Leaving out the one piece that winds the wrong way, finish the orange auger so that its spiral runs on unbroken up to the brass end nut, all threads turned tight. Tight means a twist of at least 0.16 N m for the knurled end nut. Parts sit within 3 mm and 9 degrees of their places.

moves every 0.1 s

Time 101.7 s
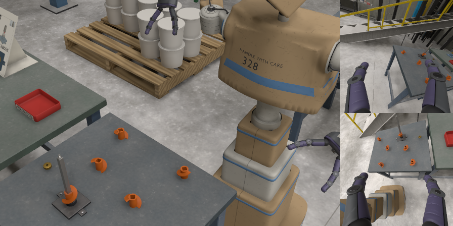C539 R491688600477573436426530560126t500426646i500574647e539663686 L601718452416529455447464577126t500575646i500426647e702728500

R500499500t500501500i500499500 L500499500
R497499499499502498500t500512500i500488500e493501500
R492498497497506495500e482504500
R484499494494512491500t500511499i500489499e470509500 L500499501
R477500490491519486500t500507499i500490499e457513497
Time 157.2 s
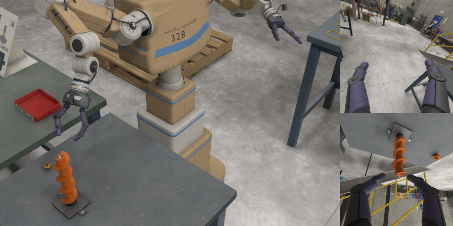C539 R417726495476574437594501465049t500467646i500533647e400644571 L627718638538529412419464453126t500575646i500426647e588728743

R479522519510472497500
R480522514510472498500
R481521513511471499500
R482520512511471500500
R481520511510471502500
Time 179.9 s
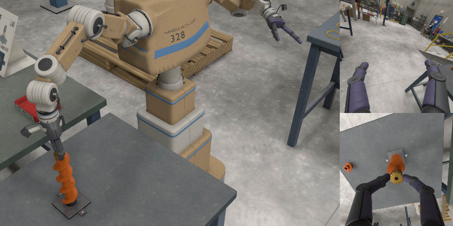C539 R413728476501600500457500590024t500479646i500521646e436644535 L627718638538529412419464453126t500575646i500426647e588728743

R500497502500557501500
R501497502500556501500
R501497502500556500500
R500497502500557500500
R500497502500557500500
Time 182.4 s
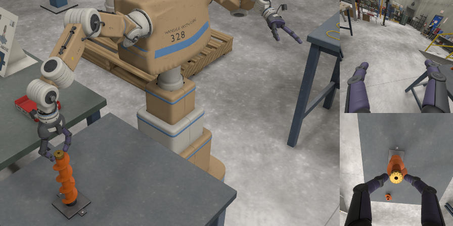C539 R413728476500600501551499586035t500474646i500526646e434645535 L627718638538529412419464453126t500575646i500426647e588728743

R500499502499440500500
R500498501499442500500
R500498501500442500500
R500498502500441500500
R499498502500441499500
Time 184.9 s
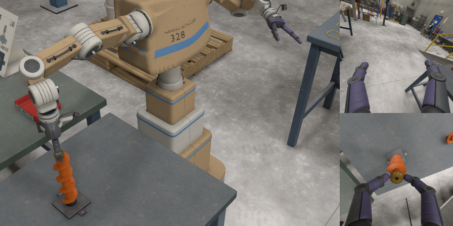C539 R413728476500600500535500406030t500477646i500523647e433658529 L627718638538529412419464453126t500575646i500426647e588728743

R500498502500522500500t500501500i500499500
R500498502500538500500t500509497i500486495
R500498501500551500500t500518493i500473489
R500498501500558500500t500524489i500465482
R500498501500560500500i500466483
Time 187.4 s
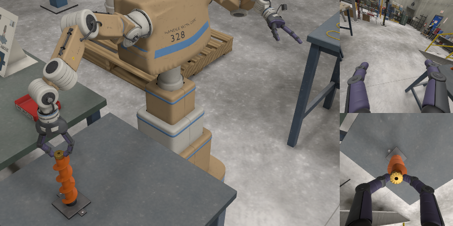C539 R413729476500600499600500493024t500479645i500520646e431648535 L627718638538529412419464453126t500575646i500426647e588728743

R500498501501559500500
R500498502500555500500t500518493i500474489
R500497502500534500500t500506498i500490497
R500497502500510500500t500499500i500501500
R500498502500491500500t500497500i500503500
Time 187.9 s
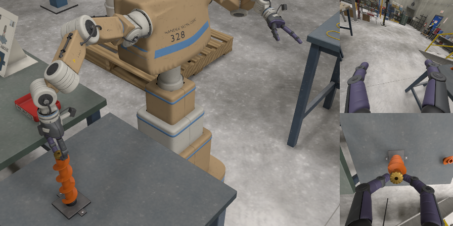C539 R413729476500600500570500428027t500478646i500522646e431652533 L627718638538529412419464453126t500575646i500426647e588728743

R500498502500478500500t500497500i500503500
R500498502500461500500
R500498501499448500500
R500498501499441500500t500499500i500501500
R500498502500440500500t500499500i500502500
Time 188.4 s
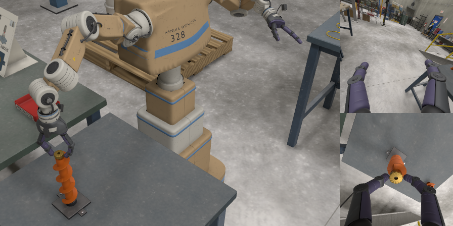C539 R413729476500600500600500494033t500475646i500524646e431649534 L627718638538529412419464453126t500575646i500426647e588728743

R500498502500440500500t500499500
R500499502499441500500
R500498501499441500500t500499500
R499498501499441500500
R499498502499441500500
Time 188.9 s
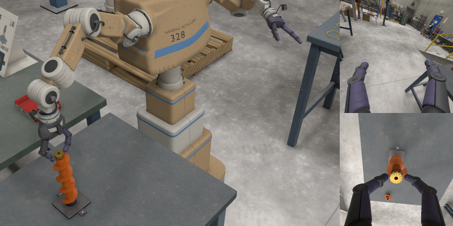C539 R413729476500600500549500587036t500474646i500526646e433645536 L627718638538529412419464453126t500575646i500426647e588728743

R500498502499441500500
R500498501500441500500
R500498501500442500500
R500498501499441500500
R500498502499440499500
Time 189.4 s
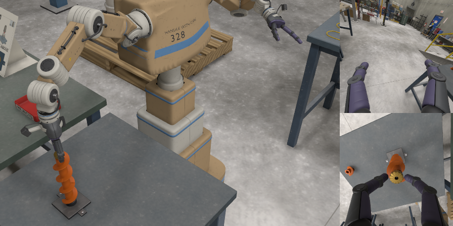C539 R413729476500600500444500583036t500473646i500526646e436644535 L627718638538529412419464453126t500575646i500426647e588728743

R500498502499441499500
R500499502499440500500
R500498501499441500500
R500498501500440500500
R499499501500440500500
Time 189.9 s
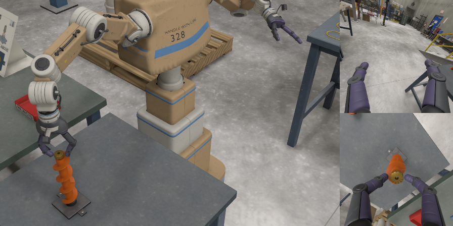C539 R413729476500600500401500488036t500473646i500526646e438647533 L627718638538529412419464453126t500575646i500426647e588728743

R499499502500444500500
R500498502500464499500
R500498502500488499500
hold
hold
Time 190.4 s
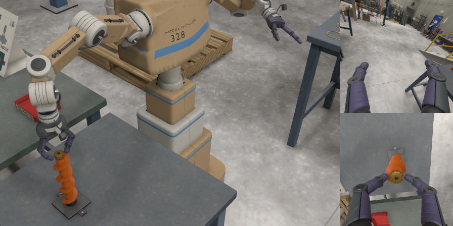C539 R413729476501600500421501439036t500473646i500526646e437649532 L627718638538529412419464453126t500575646i500426647e588728743

R501498501500502500500t500504500i500495500
R500498500500504500500
R500498500500512500500
R500498501500521500500t500504500i500501500
R500498502500535500500t500508498i500488496
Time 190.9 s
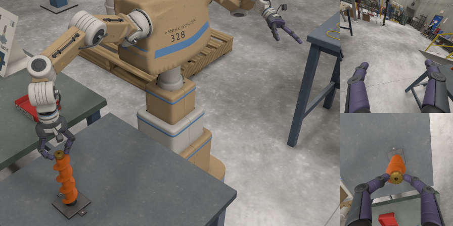C539 R413729476501600500411501454029t500477646i500523647e437649532 L627718638538529412419464453126t500575646i500426647e588728743

R500498502499547500500t500516494i500474490
R500498501499551500500t500523490i500465483
R500497502500553500500
R500497502500553500500t500523490i500466483
R500497502500552501500
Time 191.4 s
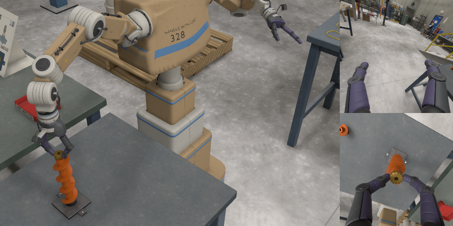C539 R413729476501600499410501543024t500479645i500520646e436645534 L627718638538529412419464453126t500575646i500426647e588728743

R501497501500552500500
R501497501500553500500
R501497502500553500500
R501497501500553500500
R501497501500553500500
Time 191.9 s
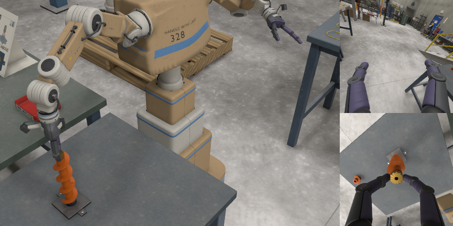C539 R413729476500600499486501599024t500480645i500521646e435644536 L627718638538529412419464453126t500575646i500426647e588728743

R501497501500552500500
R501497501500552500500
R501497501500551500500
R501497501500540500500
R501497501500530500500
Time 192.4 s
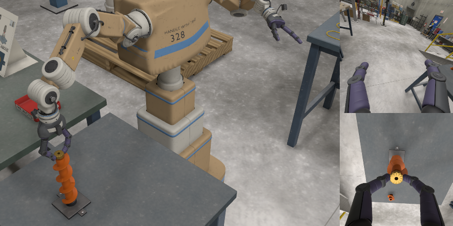C539 R413729476500600500569500573024t500479645i500520646e433646536 L627718638538529412419464453126t500575646i500426647e588728743

R501497501500525500500
R501497501500524500500
R501497501500523500500
R501497501499522500500
R501497501499523500500
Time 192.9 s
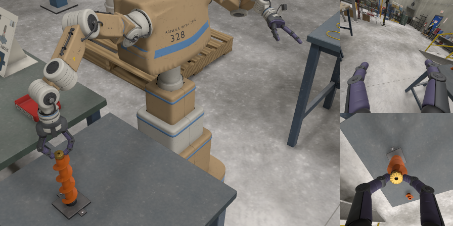C539 R413729476499600500594501535024t500479645i500520646e432647535 L627718638538529412419464453126t500575646i500426647e588728743

R500497501500524500500
R500497500500524500500
R501497501500523500500
R501497501500523500500
R500497500500523500500
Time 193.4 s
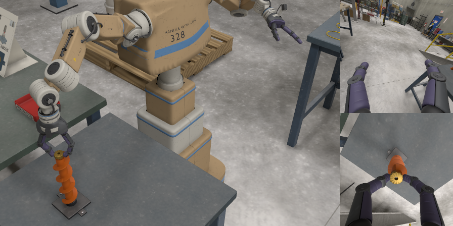C539 R413729476499600500600501496024t500479645i500520646e432649534 L627718638538529412419464453126t500575646i500426647e588728743

R500497501499523500500
R500497501499524500500
R500497501500524499500e501502499
R500497500500523500500
R500497501500517500500
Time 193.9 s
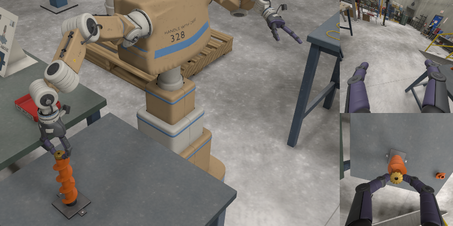C539 R413729476500600501587501451024t500479645i500520646e432651533 L627718638538529412419464453126t500575646i500426647e588728743

R500498502500495500500
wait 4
Rt500517493i500475490
Rt500505498i500492498
Rt500499500i500501500
R500497502
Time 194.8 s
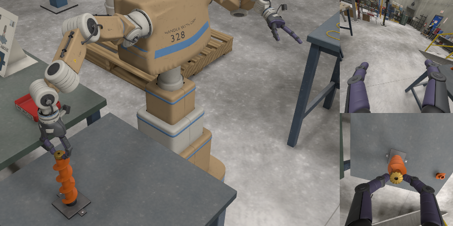C539 R413729476500600501589501455028t500477646i500522646e432650533 L627718638538529412419464453126t500575646i500426647e588728743

R500492502t500498500i500502500
R500485502t500496500i500504500
R501474505t500489500i500511500
R503465509
R508460520t500494500i500507500
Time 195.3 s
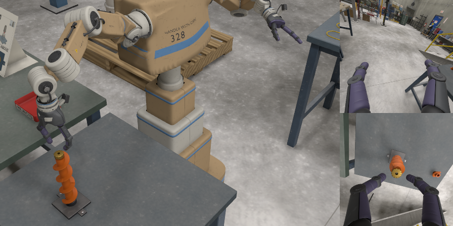C539 R414717479499600501589501455048t500467646i500532646e434645535 L627718638538529412419464453126t500575646i500426647e588728743

R512459531
R513467536
R513478534
R508489522
hold
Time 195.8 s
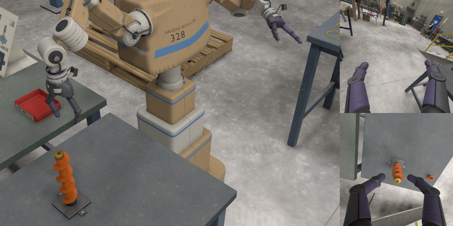C539 R419705493499600500589501455050t500466646i500533646e430631550 L627718638538529412419464453126t500575646i500426647e588728743

R500499501
hold
hold
hold
hold
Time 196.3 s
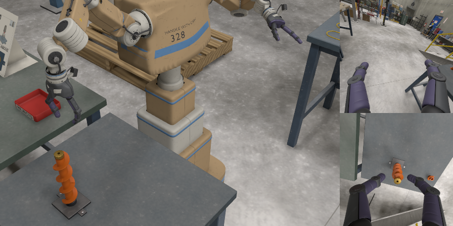C539 R419705493499600501589501455050t500466646i500533646e431631550 L627718638538529412419464453126t500575646i500426647e588728743

hold
hold
hold
hold
hold
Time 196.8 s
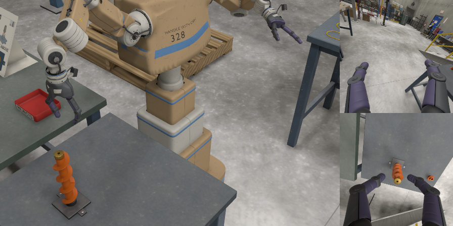C539 R419705493499600501589501455050t500466646i500533646e431631550 L627718638538529412419464453126t500575646i500426647e588728743

done
